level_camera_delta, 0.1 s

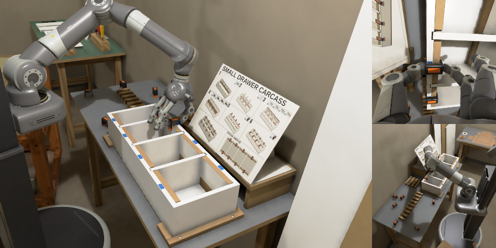R -15 680 1201, -11 99 -5, -87 -12 -48, 37, tips 0 -32 175, 30 94 176, 0 28 177, -30 95 176. Base. Camera 835, 2 50 87, 100 -5 0

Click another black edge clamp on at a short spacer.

R500512500500500500485t500528490i500500500m500460481r500500500 B500500500
